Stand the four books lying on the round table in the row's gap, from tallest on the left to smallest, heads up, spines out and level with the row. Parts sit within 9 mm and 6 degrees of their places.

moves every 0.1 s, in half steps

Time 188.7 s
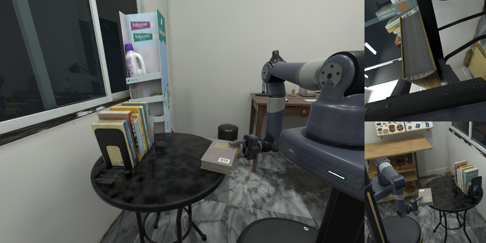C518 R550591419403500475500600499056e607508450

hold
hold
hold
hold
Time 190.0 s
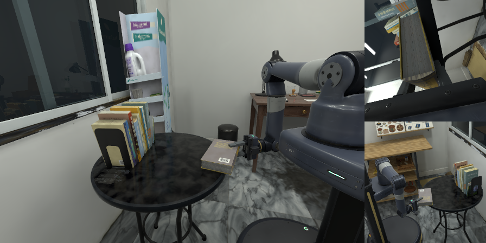C518 R550591419403501475501600499039e607508450

R499484498500498500500
R497468500503496498500
R489452505508490494500
R480440510516482491500
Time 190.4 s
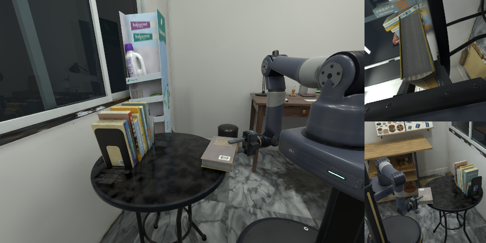C518 R549586419404506472506600503039e605499450

R469432518523478491500
R459430525530476490500
R454432529534476492500
R451434531534478495500
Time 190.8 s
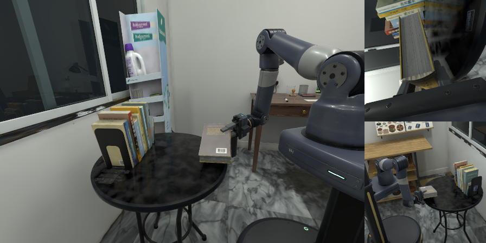C518 R541573424413525458513595528039e594473443

R450436534532482496500
R448434538535484497500
R447434539536484498500
R442434540536486501500
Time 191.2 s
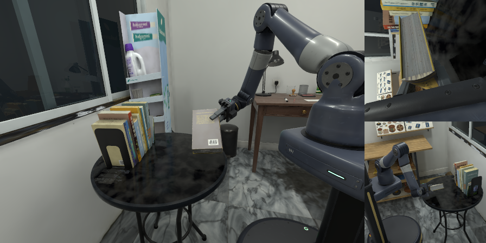C518 R530560433421541456512582555039e585456431

R442434540534488502500
R444432541534490502500
R442430543534492502500
R441428541533494501500
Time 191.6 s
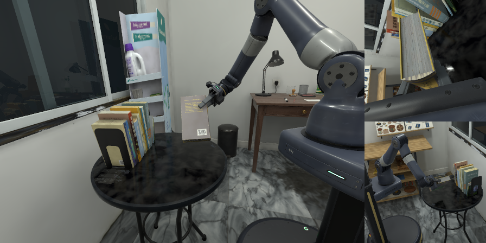C518 R517547442425554462507564577039e581445420

R440424539536496501500
R442424535534498502500
R443422534534500502500
R442420533534502502500
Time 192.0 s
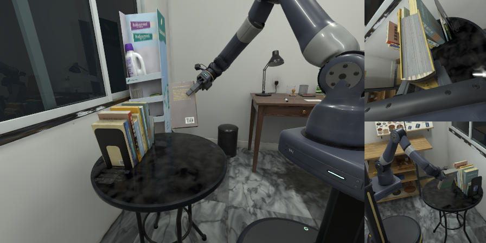C518 R504532451426564477506540591039e579437410

R443418527536504501500
R442416523537508503500
R444420519534510505500
R443428517531508505500
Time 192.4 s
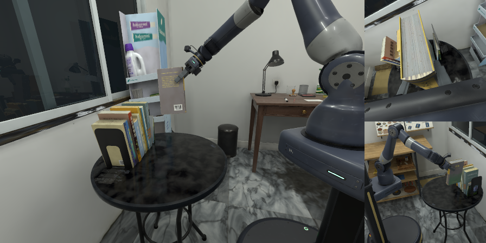C518 R491516457426567499511514598039e578431399

R453452514525506504500
R464472509518506504500
R482486506
hold
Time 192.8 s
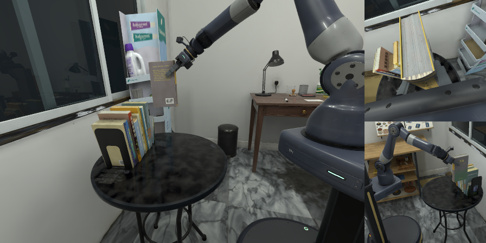C518 R482509459426566511515500599039e575430396

hold
R503494498
R503494498502500503500
hold
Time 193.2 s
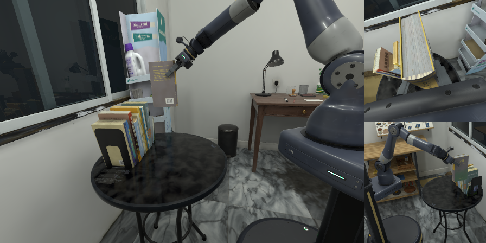C518 R483509460426566511515500599039e575430396

R490494500501500504500
R471492501
R454490504501500504500
R439488505502500506500
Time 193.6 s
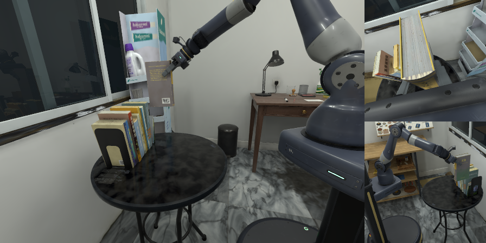C518 R477509460425565511515500599039e572432397

R435492506
R434492504502500506500
R446496497
R469504485
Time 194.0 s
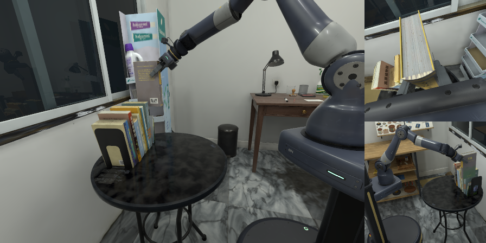C518 R462509461424564512515499599039e564438400

R490510480
R499516481
R502518489
R501520492
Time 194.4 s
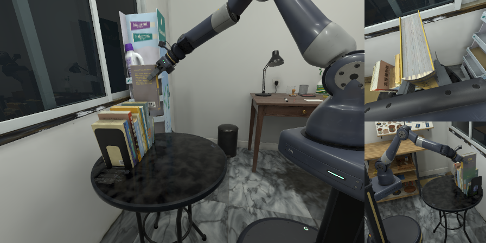C518 R461514458424563512515499599039e563439400

R501520494498500501500
R502520496
R503520498
R503522498
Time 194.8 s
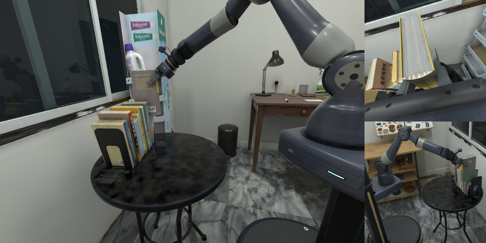C518 R461519458424564512515499599039e561441401

R502522496
R503522498
R502524499
R502532499
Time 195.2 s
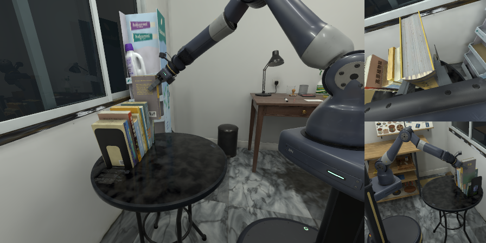C518 R461526458424564512515499599039e559443402

R503540498
R503540498
R504540499
R503538500
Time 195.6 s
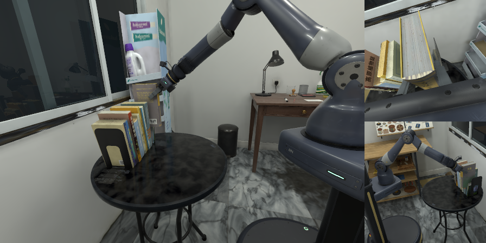C518 R461536457424564512515499599039e556447405

R502536503
R504534505
R505536506
R504534505
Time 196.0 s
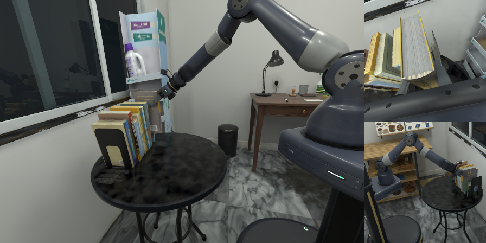C518 R461545458424564512515500599039e554452408

R504536502
R503534500
R503532500
R502530499
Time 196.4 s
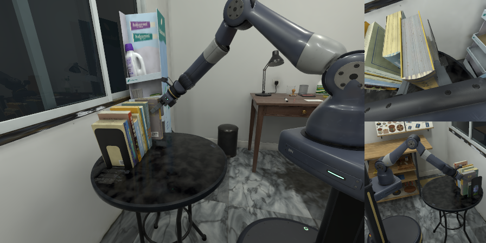C518 R461554459424564511515500599039e551457411

R502520499
R502506499
hold
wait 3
R503490500
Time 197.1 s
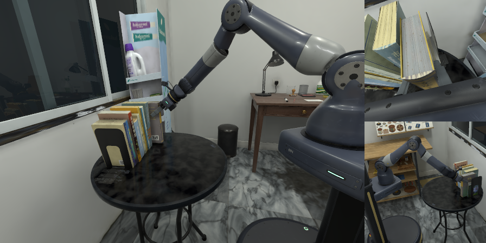C518 R461558459424564512515500599039e550460412

hold
hold
hold
R502494499502502503500
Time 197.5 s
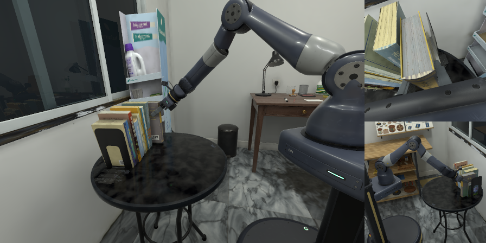C518 R461558459424564511515500599039e550459412

R502500499
R502504499
R503506500
R503504500
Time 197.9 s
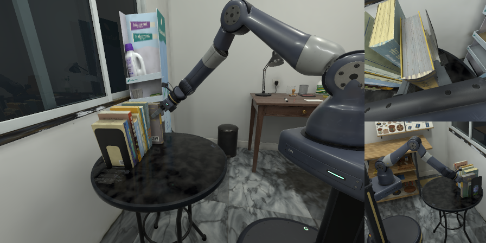C518 R461560459424564512515499599039e549460412

R503504500
R503504500
R502506499
R502506499
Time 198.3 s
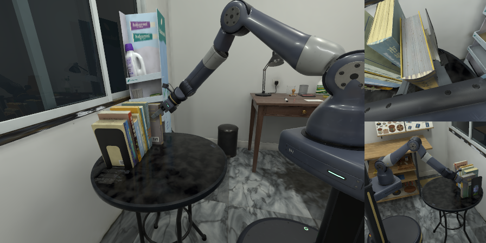C518 R461561459423563512515499599039e549461412

R502498499500500500512
hold
hold
hold
hold
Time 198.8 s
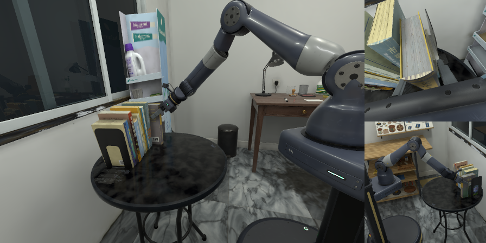C518 R461560459423563512515499599051e549461412

hold
R518504497
R535510494
R553522491499500498500
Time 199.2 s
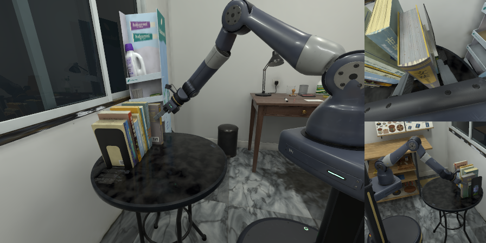C518 R466562458423563512515500599051e551460413

R562540487499500496500
R555558490499500496500
R536570491499500496469
R518564494
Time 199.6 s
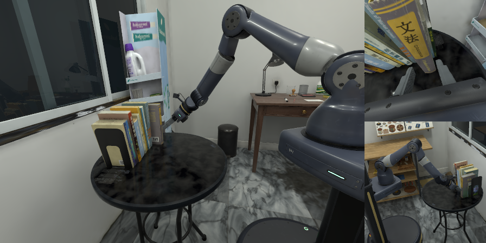C518 R476575456425565511515500599043e552463416

R506544498
R502522499
hold
hold
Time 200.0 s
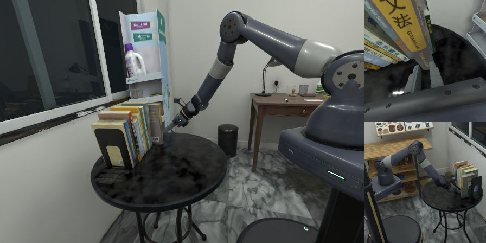C518 R476580456425566512515500599020e550468418

R500498500500500500495
hold
R499498498
R488498501
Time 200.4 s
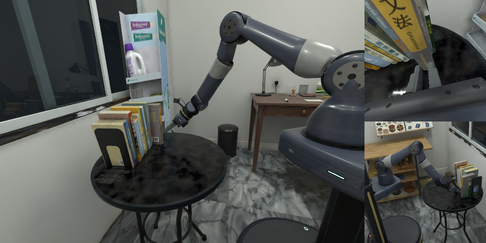C518 R476580456425566511515500599015e550468418

R475498503
R468498504
R465498503
R464498504
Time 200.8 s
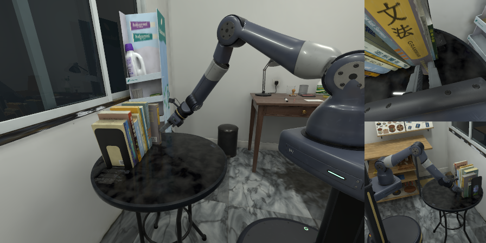C518 R469580457425566511515500599015e547470417

R462498506
R466498505
R472498503
R477498502
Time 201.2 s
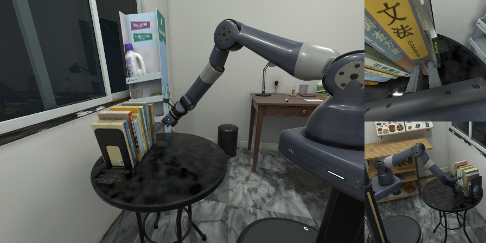C518 R462580458425566512515500599015e545474416

R481498501
hold
R497498500
hold
R500498500
R503498500
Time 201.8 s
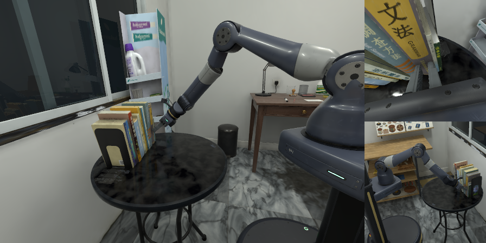C518 R460580458426566512515500599015e544475416

R518496497
R539492492500500500540
R562480490500500500540
R578466488500500500540
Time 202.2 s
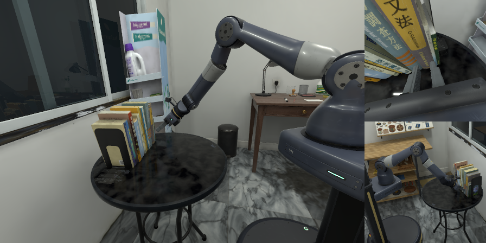C518 R467578457425566512515500599027e547470416

R582450487500500500540
R579440487500498500534
R573434488
R563434488
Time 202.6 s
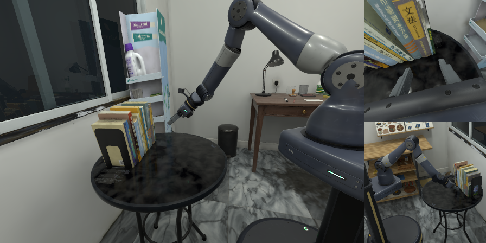C518 R484566455425565511515500599063e558455415

R550444491
R532462494
R515480497
hold
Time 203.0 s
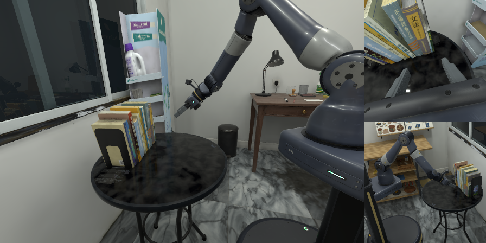C518 R492557453425565511515500599070e564446412

hold
hold
hold
R502502499
hold
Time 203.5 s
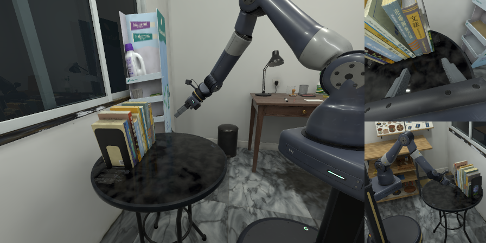C518 R492557453425566511514500599070e564446412

hold
R500500500
hold
hold
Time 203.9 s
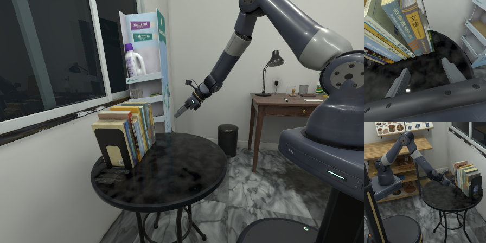C518 R492557454425566511514500599070e564447412

hold
hold
hold
hold
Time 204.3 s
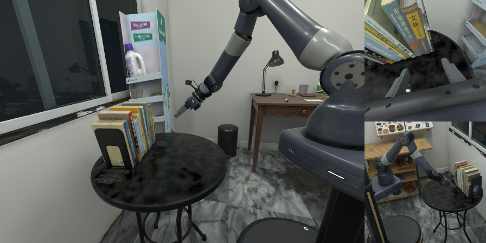C518 R492557453425566511514500599070e564447412

done
